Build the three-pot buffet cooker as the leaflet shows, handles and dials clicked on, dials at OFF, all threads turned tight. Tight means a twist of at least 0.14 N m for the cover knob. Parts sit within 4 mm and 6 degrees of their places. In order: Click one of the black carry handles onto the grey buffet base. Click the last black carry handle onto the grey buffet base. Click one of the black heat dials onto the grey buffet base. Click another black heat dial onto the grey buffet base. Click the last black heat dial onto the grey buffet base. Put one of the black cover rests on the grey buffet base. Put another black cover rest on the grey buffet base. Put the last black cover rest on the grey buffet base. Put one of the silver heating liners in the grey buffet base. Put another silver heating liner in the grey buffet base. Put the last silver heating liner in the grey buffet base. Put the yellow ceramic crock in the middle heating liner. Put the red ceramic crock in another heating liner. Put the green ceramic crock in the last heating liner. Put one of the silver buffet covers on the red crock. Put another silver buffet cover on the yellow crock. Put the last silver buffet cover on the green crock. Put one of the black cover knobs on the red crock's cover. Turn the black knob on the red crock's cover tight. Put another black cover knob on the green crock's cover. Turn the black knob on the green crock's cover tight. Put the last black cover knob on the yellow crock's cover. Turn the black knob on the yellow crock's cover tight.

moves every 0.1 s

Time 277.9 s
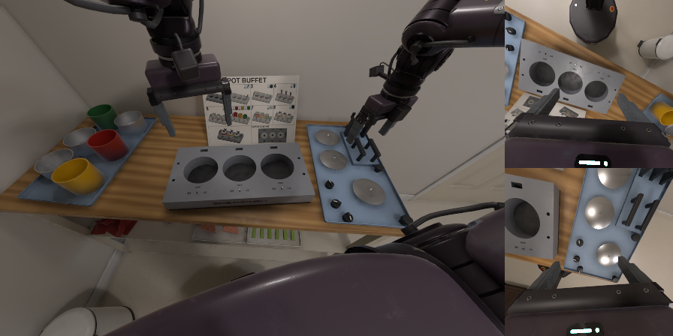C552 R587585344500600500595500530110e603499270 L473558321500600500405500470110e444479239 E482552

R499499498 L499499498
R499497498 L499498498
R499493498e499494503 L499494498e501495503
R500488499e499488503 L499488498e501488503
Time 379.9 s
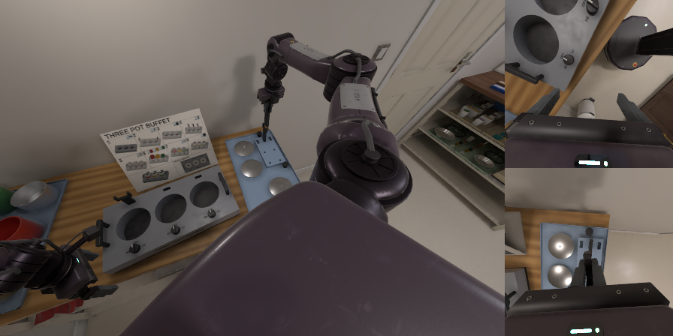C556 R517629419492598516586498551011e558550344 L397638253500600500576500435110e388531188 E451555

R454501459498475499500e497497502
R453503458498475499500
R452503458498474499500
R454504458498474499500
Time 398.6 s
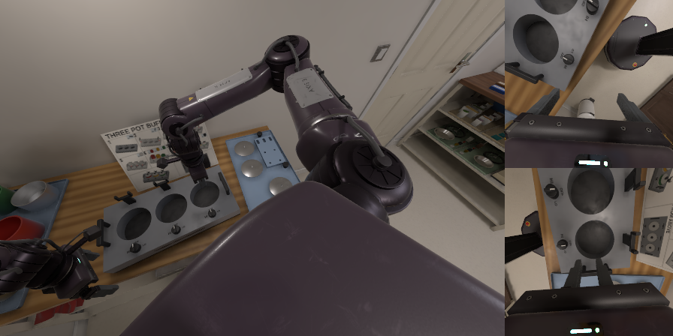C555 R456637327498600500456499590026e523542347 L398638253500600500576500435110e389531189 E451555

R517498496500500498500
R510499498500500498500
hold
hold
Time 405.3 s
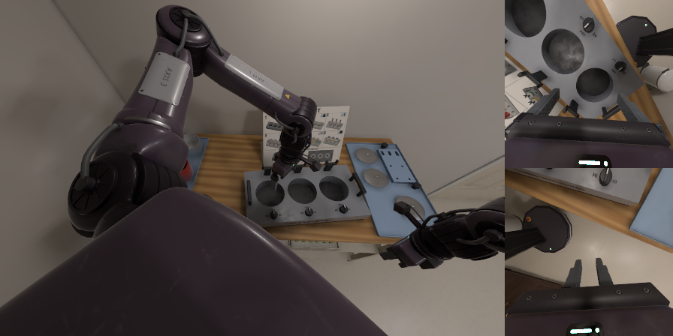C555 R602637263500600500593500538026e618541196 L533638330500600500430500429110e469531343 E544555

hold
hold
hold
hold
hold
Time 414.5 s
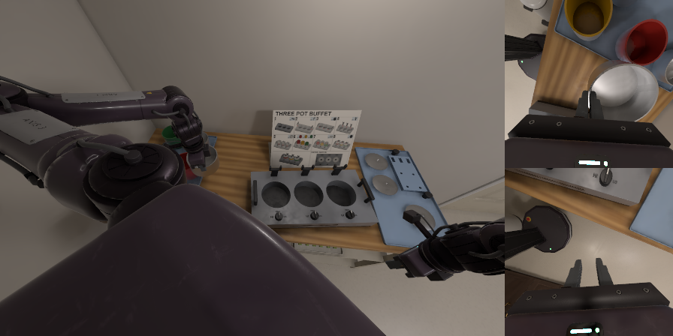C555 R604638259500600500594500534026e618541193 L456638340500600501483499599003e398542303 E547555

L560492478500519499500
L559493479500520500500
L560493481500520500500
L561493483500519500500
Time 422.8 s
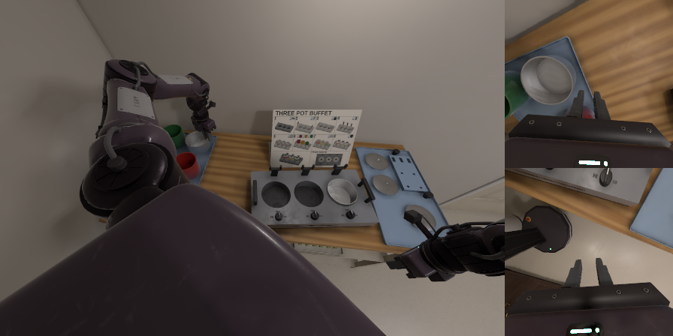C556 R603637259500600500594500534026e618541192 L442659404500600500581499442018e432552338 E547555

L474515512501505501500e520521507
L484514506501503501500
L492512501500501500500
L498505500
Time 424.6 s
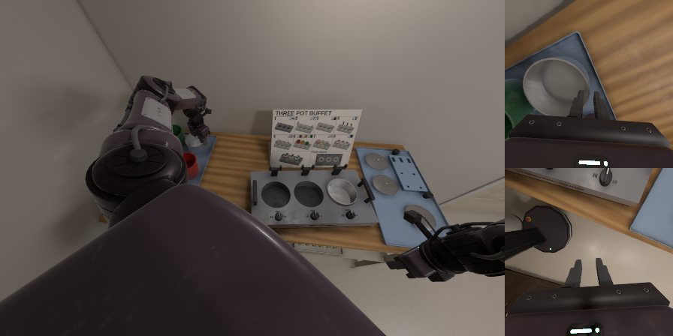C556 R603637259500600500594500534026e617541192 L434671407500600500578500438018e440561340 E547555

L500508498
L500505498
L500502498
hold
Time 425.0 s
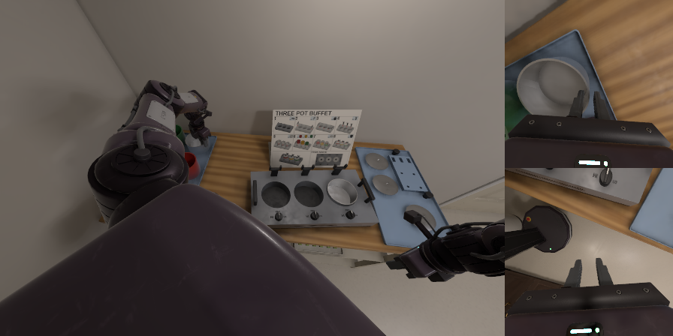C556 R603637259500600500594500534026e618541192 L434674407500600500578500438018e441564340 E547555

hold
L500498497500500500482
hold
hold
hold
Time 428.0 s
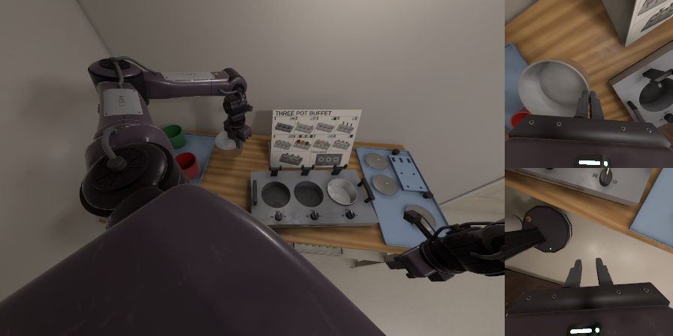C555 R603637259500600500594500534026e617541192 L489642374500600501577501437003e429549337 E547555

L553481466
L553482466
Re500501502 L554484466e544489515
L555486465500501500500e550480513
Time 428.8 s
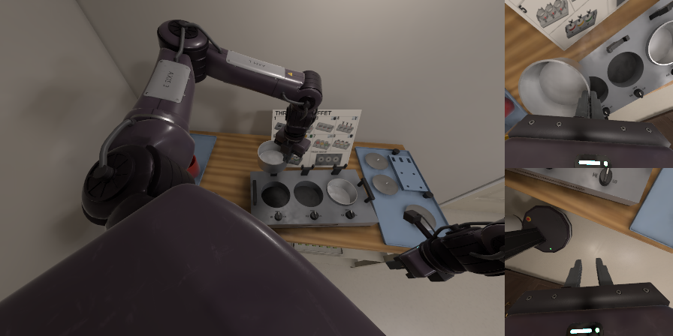C555 R603637259500600500594500534026e617541192 L537630344500600501577501436003e468536345 E547555

L555499466e560496491
L554503466e560503486
L551507467e557507482
L546513470
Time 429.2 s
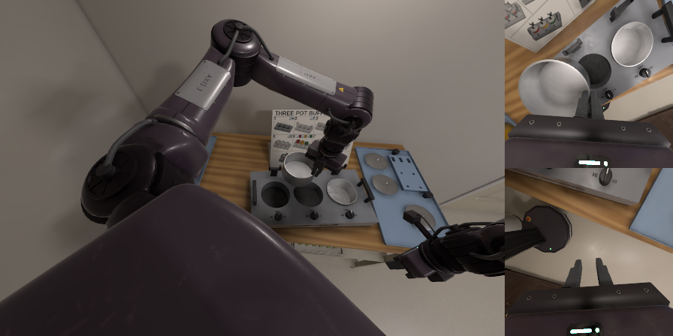C555 R603637259500600500594500534026e617541192 L562632329499600501576501435003e493536340 E547555

L537522476
L526530483
L515534491501501499500
L506533496
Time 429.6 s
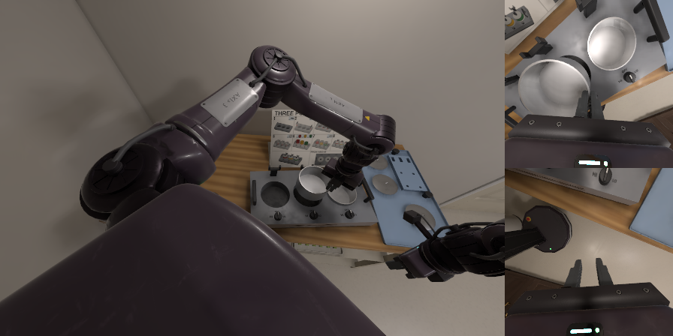C555 R603638259500600500594500534026e616541192 L575645321500600501576501435003e508544333 E547555

L500526499
L498517501
L498508500
hold
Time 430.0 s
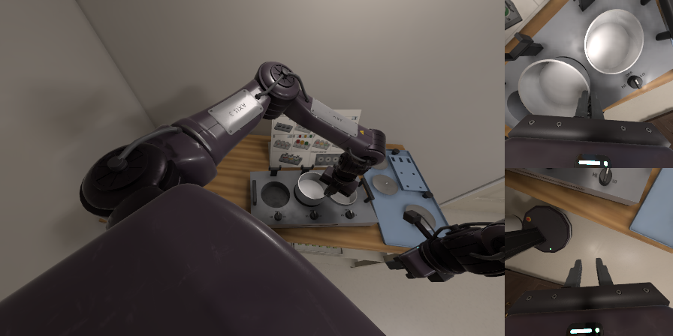C555 R603637259500600500594500534026e617541192 L576653321500600502576501435003e510549331 E547555

hold
hold
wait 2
L497499501
L496499502
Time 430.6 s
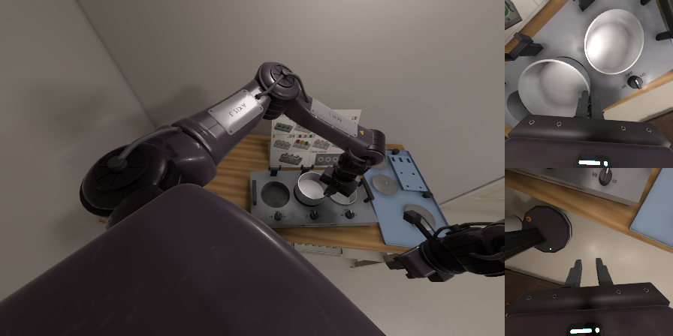C555 R603637259500600500594500534026e617541192 L576653321500600502576501435003e510549331 E547555

hold
hold
L499500500
L499504499
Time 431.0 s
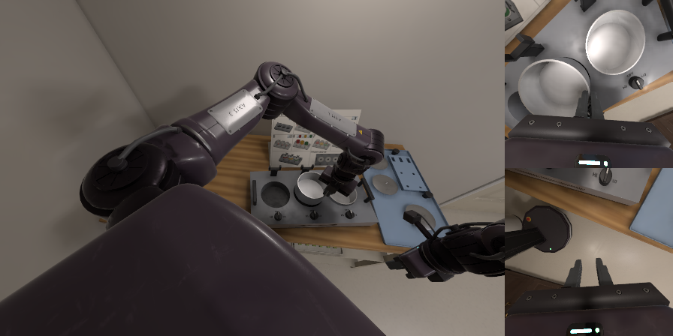C555 R603637259500600500594500534026e617541192 L576654322500600502576501435003e510550331 E547555

L498507499
L498507499
L498506500
L498506500
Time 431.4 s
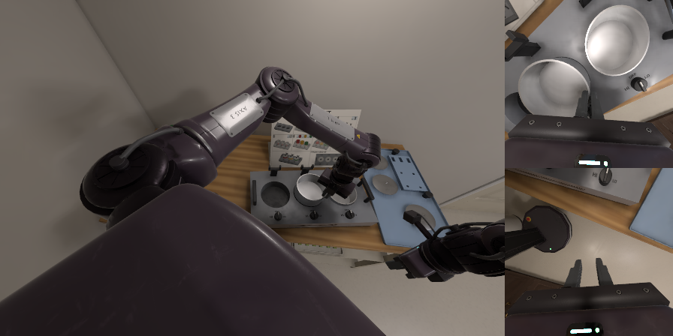C555 R603637259500600500594500534026e617541192 L575658321500600502576501435003e510552331 E547555

L498505500
L498503499
hold
hold
L499498500
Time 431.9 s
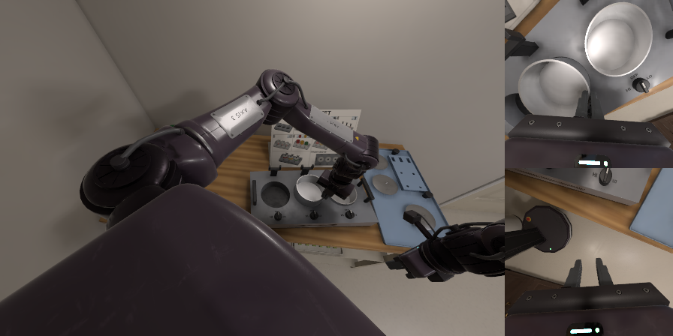C555 R603637259500600500594500534026e617541192 L575659321500600502576501435003e511553330 E547555

L499500500
L498508500
L498517500
L498519500
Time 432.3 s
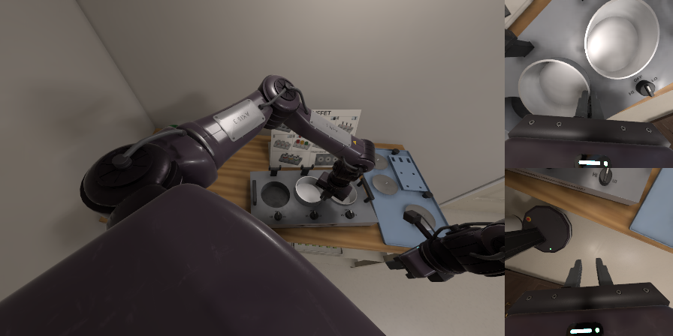C555 R603637259500600500594500534026e617541192 L575664321500600501576501435003e512555330 E547555

L498518499
L499513500
L498509500500500500515
hold
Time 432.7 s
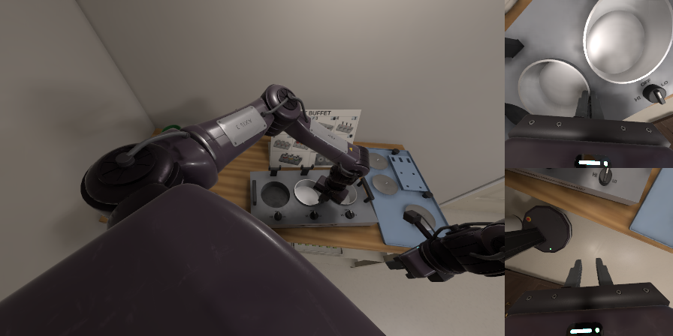C555 R603637259500600500594500534026e616541192 L575670321500600501576501435003e513560328 E547555

hold
hold
hold
hold
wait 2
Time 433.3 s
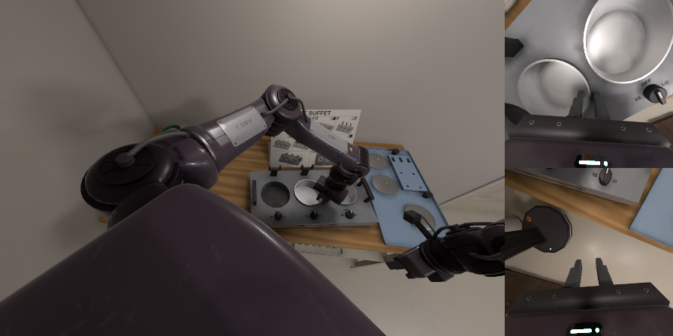C555 R603637259500600500594500534026e617541192 L575670321500600501576501435018e513560328 E547555

L499488500
L499477500
L498476500
L497481500
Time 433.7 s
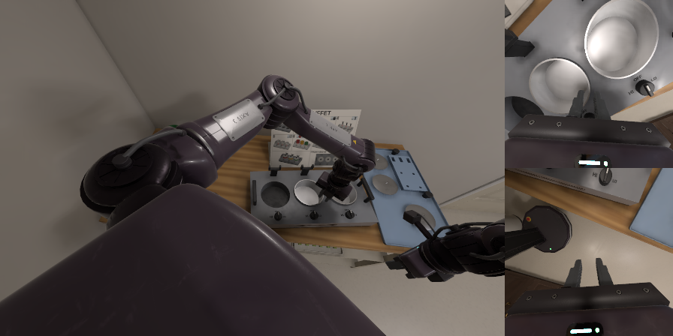C555 R603637259500600500594500534026e617541192 L575662321500600501576501435018e511555330 E547555

L498489499
hold
L499499500
hold
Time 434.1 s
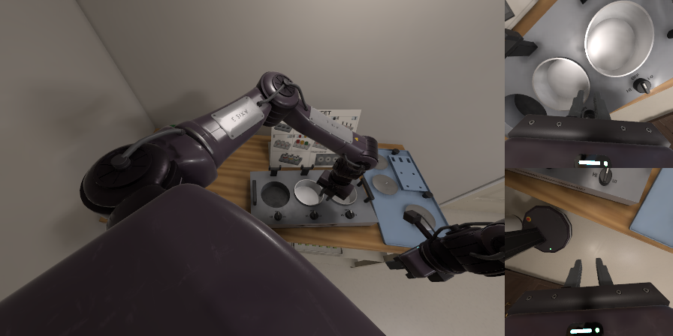C555 R603637259500600500594500534026e617541192 L575660321500600501576501435018e511554330 E547555

B499501500
B493507501
B483516502
B474524503
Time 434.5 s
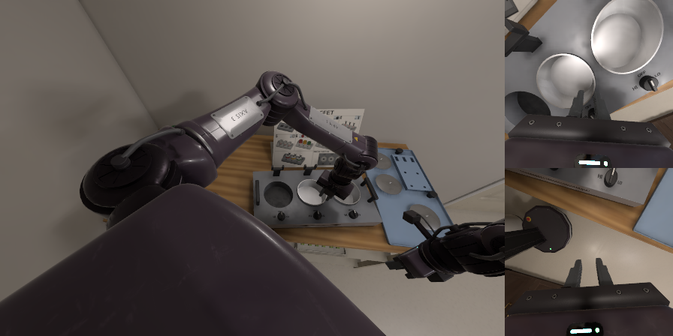C555 R601638259499600500594501534026e615541192 L574660321499600501576501435018e509554331 E546555

B471527503
B476523503
B487512502
hold
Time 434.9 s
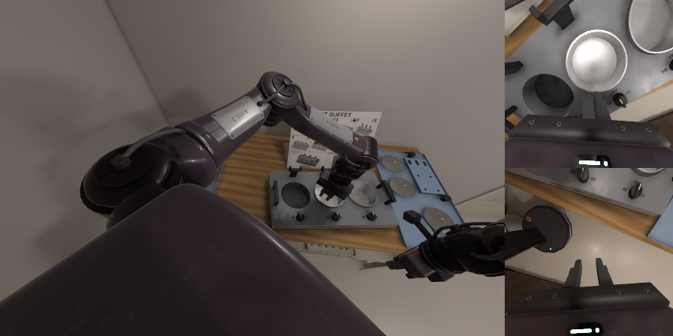C555 R605636259502600500594499534026e622541192 L578659321501600501576500435018e517554330 E547555

hold
hold
hold
hold
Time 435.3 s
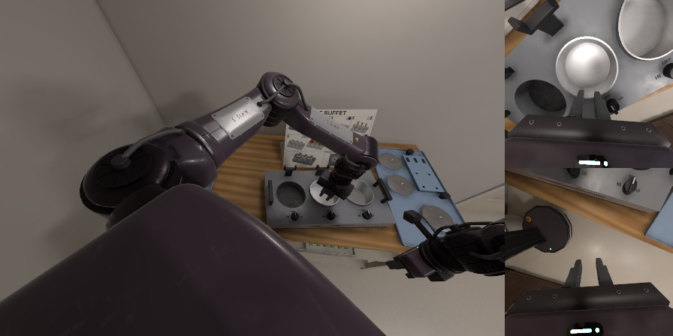C555 R602638259500600500594500534026e614541192 L574660321499600501576501435018e508554330 E546555

hold
hold
hold
hold
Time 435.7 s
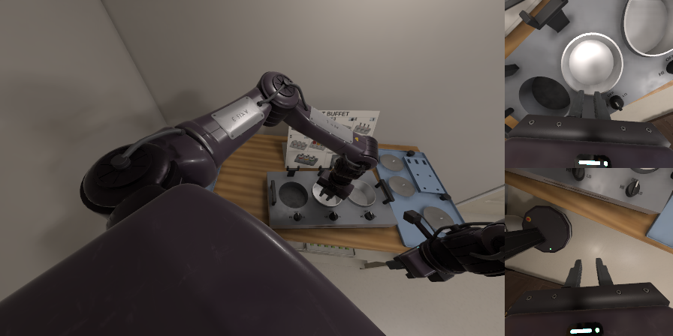C555 R603637259500600500594500534026e617541192 L576660321500600501576501435018e512554330 E547555

L491498501500499500500
L476494502500498500500
L460490506500497500500
L448489508500495500500
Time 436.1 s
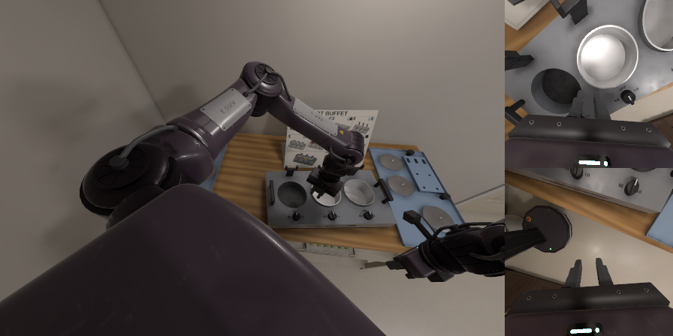C555 R602638259500600500594500534026e616541192 L563657323500600502578501438018e502552336 E547555

L441489509500494500500
L438490509499494500500
L437492509499494500500e442492516
L437493510500494500500e443492509
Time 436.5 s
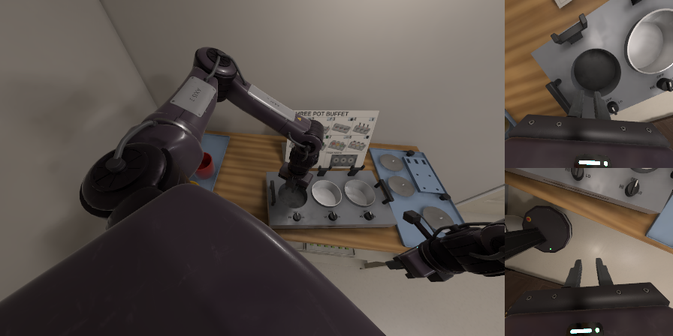C555 R603638259500600500594500534026e617542192 L536654328501600501584500445018e477548345 E547555

L436496509500494501500
L436500509500494501500
L436504509500494500500
L437506509500494500500e434508485
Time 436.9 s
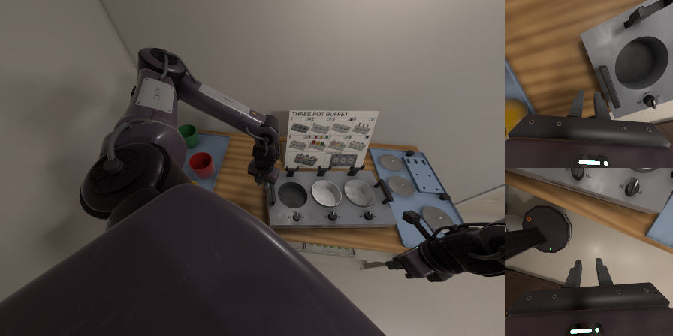C555 R603638259500600500594500534026e617541192 L508654332500600501589500454018e448548344 E547555

L437508509500494500500e434510476
L437509509500494500500e438508469
L436508509500494501500e443505464
L436506509500494501500e449504459
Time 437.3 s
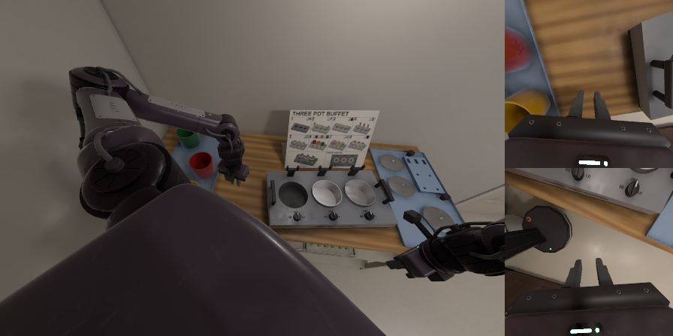C555 R603637259500600500594500534026e618541192 L480658337500600501592500462018e419551330 E547555

L437503509500494500500e455499455
L436500509500494500500e461495453
L437497509500493501500e468497454
L437495509500493501500
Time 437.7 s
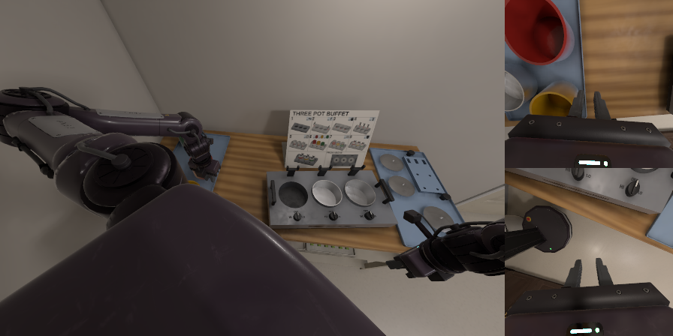C555 R603637259500600500594500534026e618541192 L452657341500600500596500471018e400550308 E547555

L437495509500494500500
L438496508500494500500e487493468
L441500508500494501500e492496477
L447506507500495501500e496498487
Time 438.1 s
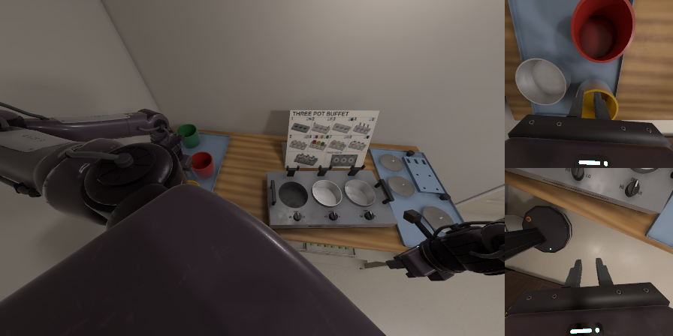C555 R604637260500600500594500534026e618541193 L425657346500600500598500480018e394547293 E547555

L458512505500496500500e498501495
L470516504501497500500
L483516502
L493514500
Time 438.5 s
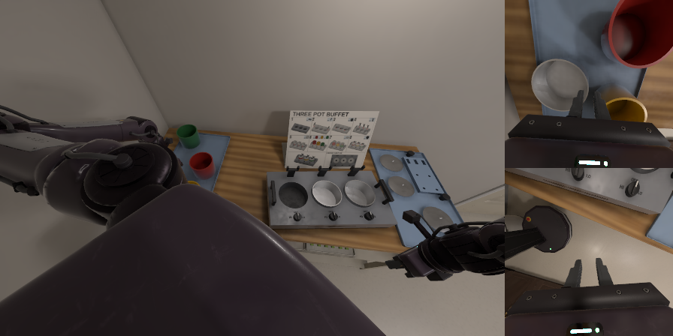C555 R604638259500600500594500534026e618542193 L413665348500600500599500484018e394548292 E547555

L498507499
R500499498
hold
hold
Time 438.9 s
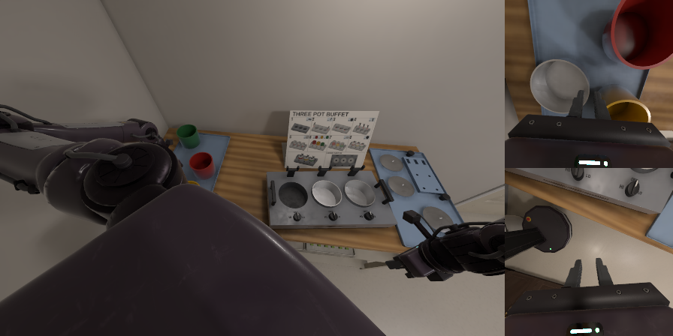C555 R604638259500600500594500534026e618542193 L413666348500600500599500484018e394548293 E547555

hold
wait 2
L501499498
hold
hold
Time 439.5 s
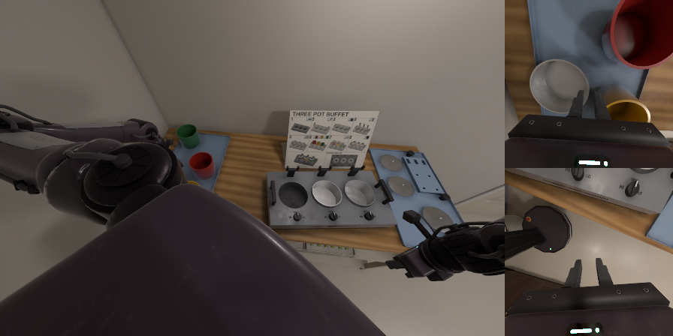C555 R604638259500600500594500534026e618542193 L413666347500600500599500484018e394548293 E547555

hold
L500508497
L500515495
L499514497
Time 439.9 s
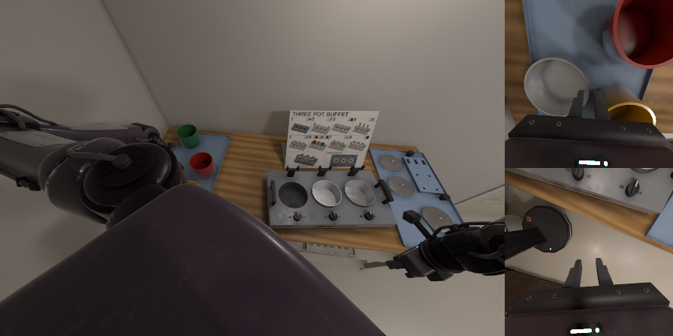C555 R604638259500600500594500534026e618542193 L413671347500600500599500484018e394549295 E547555

L499511498
L500509498e502506506
L500506498e501506502
L500502498
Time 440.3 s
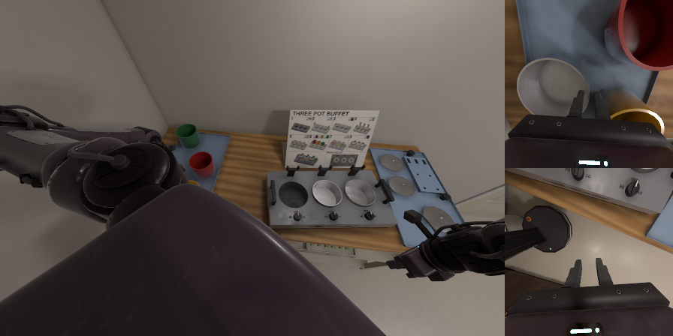C555 R604637259500600500594500534026e618541192 L413674346500600500599500484018e395551297 E547555

hold
hold
L500499499500500500482
hold
hold
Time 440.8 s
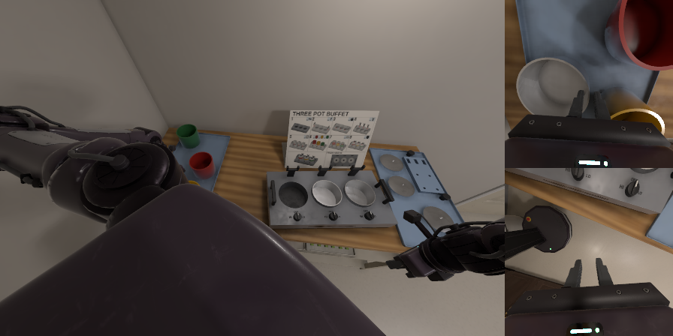C555 R604637259500600500594500534026e618541192 L413674346500600500599500484018e395551297 E547555

hold
hold
hold
L500498499
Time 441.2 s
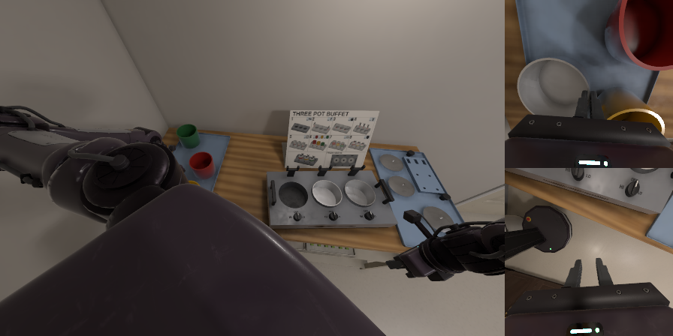C555 R604637259500600500594500534026e618541192 L413674346500600500599500484004e395551297 E547555

L500491499
L500483499
L500478498
L500475498
